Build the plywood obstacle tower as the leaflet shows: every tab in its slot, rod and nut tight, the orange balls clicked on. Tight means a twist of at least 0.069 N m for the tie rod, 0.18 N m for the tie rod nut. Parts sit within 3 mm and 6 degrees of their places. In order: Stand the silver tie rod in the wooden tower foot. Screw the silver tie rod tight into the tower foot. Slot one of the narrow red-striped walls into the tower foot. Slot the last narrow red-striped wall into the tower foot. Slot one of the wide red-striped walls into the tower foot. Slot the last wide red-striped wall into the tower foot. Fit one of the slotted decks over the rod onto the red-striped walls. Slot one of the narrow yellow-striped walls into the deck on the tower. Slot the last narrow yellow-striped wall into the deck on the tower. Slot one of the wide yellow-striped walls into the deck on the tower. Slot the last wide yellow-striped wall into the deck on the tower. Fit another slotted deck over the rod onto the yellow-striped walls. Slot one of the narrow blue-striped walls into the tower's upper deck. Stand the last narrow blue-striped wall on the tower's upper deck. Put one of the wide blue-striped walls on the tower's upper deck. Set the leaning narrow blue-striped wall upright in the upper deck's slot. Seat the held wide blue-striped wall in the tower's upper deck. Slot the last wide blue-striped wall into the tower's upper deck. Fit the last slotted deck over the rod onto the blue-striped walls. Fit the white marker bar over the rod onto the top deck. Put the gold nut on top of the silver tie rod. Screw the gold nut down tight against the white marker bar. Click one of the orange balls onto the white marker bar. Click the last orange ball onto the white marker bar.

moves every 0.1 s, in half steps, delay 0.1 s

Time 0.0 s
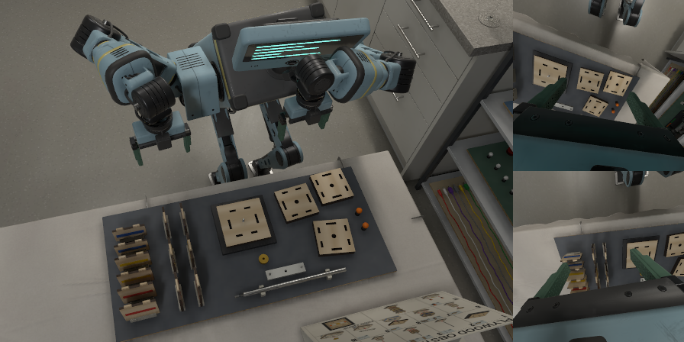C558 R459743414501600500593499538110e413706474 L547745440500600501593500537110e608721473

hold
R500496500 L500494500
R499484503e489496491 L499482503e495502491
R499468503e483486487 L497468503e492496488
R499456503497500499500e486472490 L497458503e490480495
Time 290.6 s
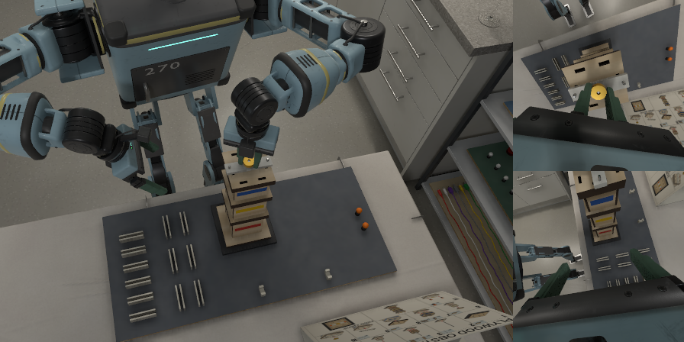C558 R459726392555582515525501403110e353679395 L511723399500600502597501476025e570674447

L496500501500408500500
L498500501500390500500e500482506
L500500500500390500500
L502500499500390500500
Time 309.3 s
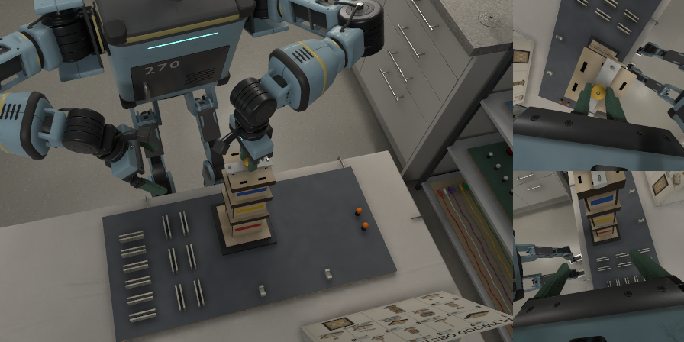C558 R458726392555582515525501403110e353679395 L511724399501600501452499588025e568665449

L500500500500530500500
L500500500500520500500
hold
hold
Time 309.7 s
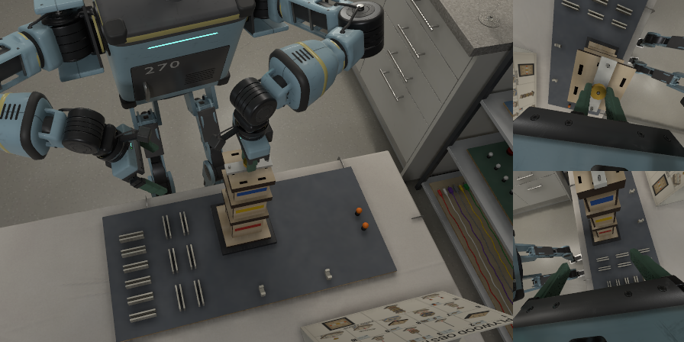C558 R459726392555582515525501403110e353679395 L511724399501600501466499594025e568665448

L500500500500502500518
hold
hold
hold
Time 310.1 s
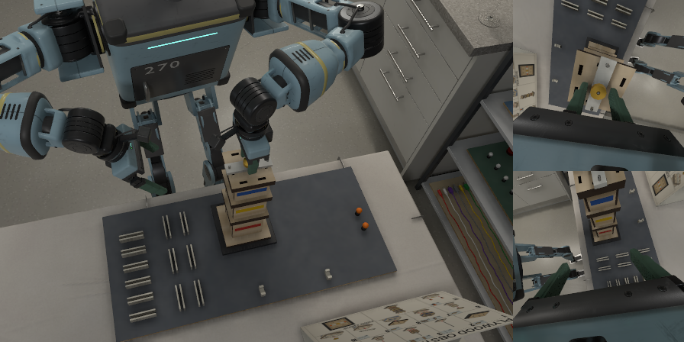C558 R459726392555582515525501403110e353679395 L511723399501600501467499594043e568665448

L500498500
L500484500
L500468500
L501458502
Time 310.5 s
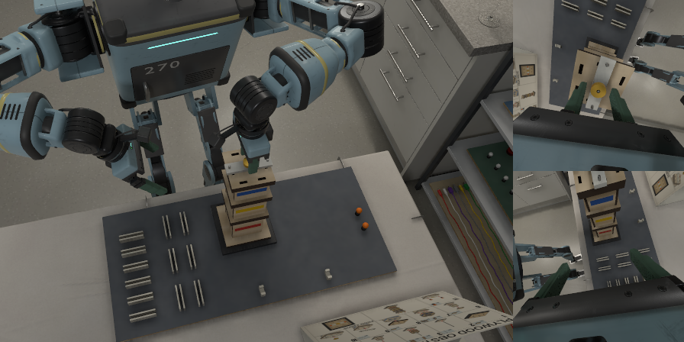C558 R459726392555582515525501403110e353679395 L511721399501600501467499594043e568665449

L503458501
L511466502
L523478505
L537488511
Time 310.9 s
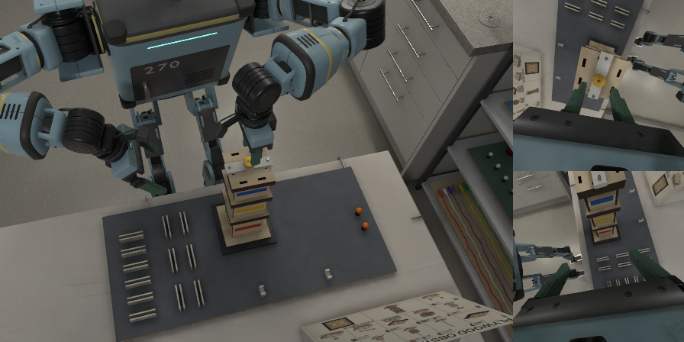C558 R458726392555582515525501403110e353679395 L513713399501600501467499594043e568661450

L549502515
L566522516
L579544516502502499500e549526538
L580562513e549532540
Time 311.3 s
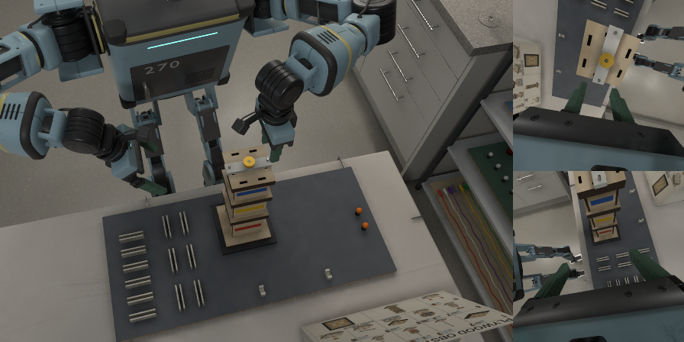C558 R458726392555582515525501403110e353679395 L525716402500600501467499595043e575663456

L575570511500502500500e544538538
L575574511500502500500e539542533
L573572509500502500493
L573574509500502500500
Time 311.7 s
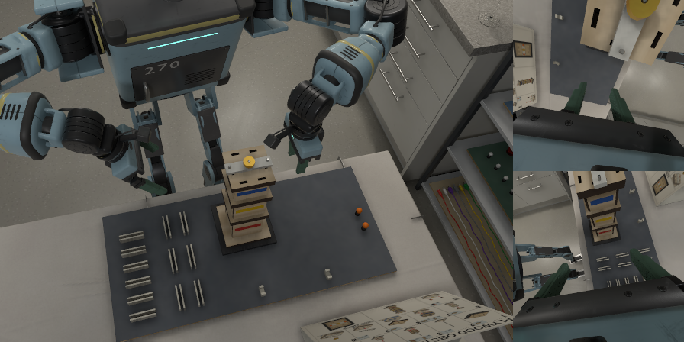C558 R458726392555582515525501403110e353679395 L541731405500600501469499595043e585671465

L575576511500502500500
L575572511500502500500
L573574511500502500500
L573574511499502498500
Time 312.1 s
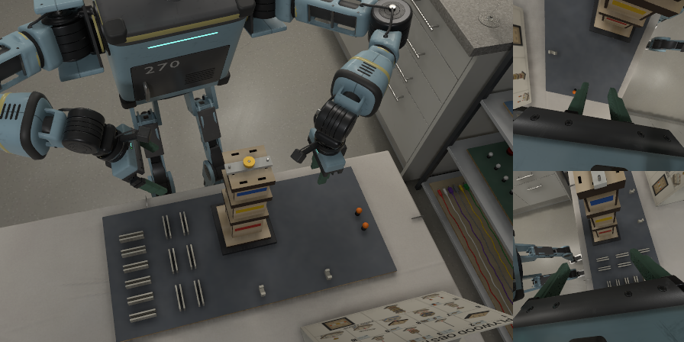C558 R459726392555582515525501403110e353678395 L558747407500600502471498596036e592681472

L575574509499504498500
L573574509e511528521
L573574511500502500500e509526520
L573572511500502500500e508530516
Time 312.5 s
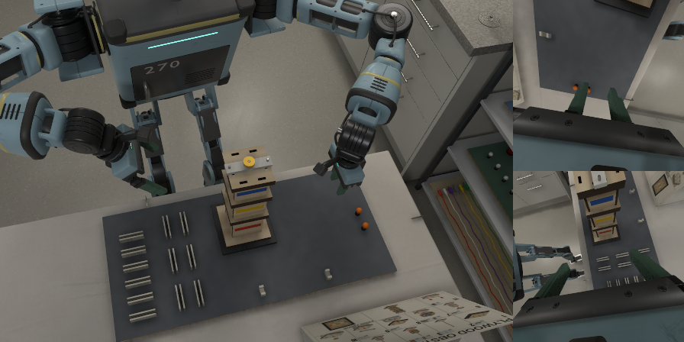C558 R459726392555582515525501403110e353679395 L574764409500600502472499596036e595688478

L573572511e506532513
R500500500 L573574511500502500500e503534509
L573572509e501532502
L558570508500502500500
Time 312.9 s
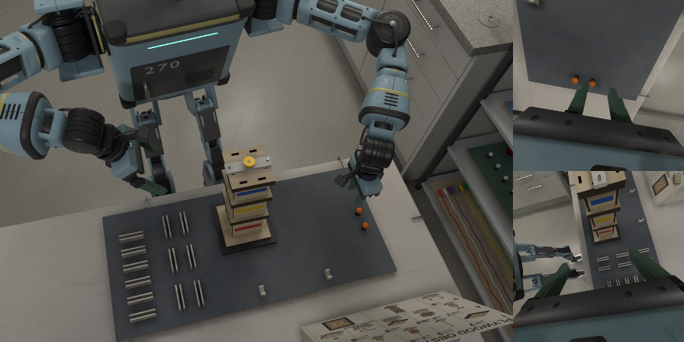C558 R459726392555582515525501403110e353679395 L590779411499600502474498596036e596695481

L540568507
L522548501
L506536500
L499520498
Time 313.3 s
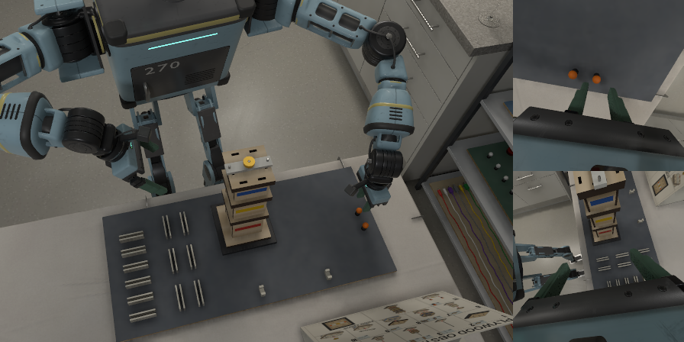C558 R459726392555582515525501403110e353679395 L597792412499600502474498597036e596702479

hold
hold
hold
L497512499497500499500
L496526495
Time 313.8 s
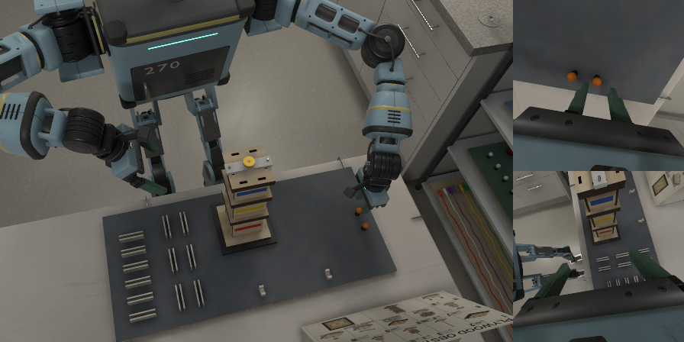C558 R459726392555582515525501403110e353679395 L597794412499600502474498597036e595703479

L496534495498500501500
L499534496
L499530498
L498524501
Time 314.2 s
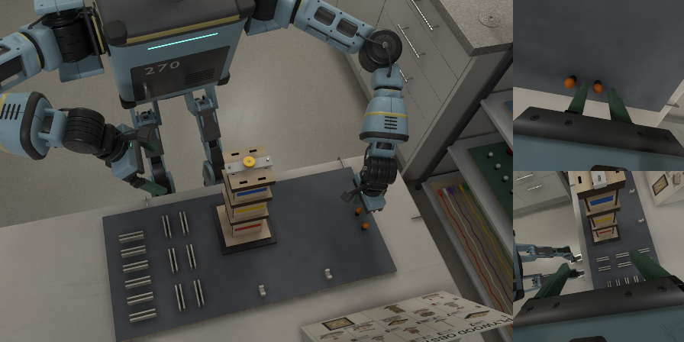C558 R459726392555582515525501403110e353679395 L597801411499600500474500597036e594707477

L500514500
L500504500
hold
L500500500500500500464
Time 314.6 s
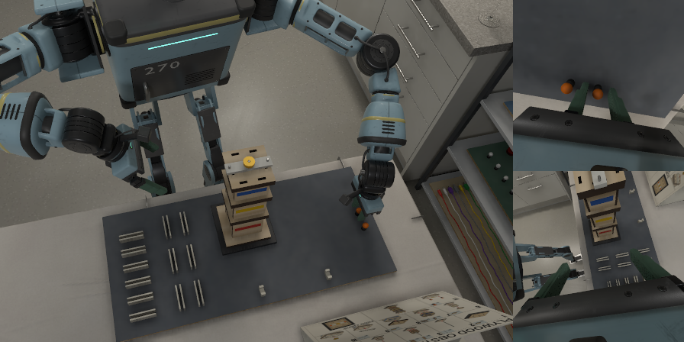C558 R459726392555582515525501403110e353679395 L596804411499600500474500597036e593709476

hold
hold
hold
L500498500
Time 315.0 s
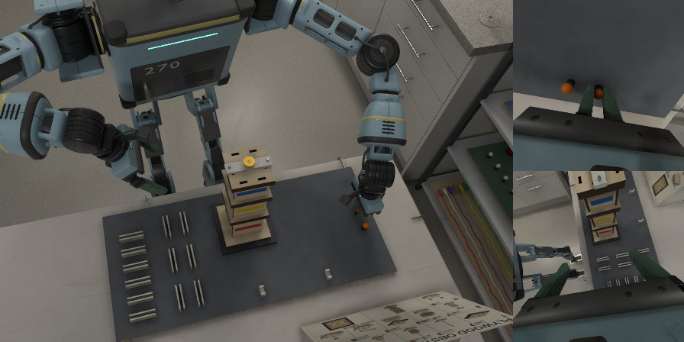C558 R459726392555582515525501403110e353679395 L596804411499600500474500597016e593709476

L500484500
L498466501
L491442499
L478426497
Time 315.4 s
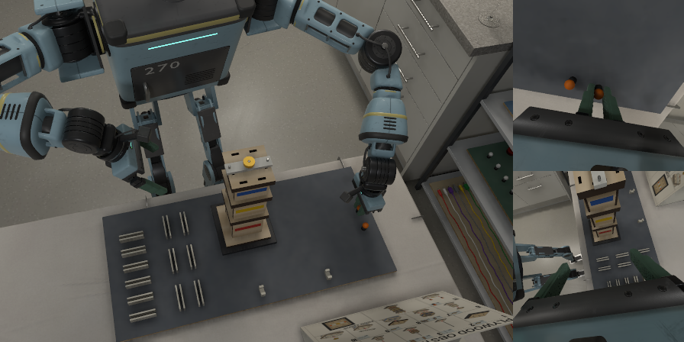C558 R459726392555582515525501403110e353679395 L596799411500600500474500597016e594707477

L460418494e508454512
L444418491e504454507
L435418490e502458499
L434420493
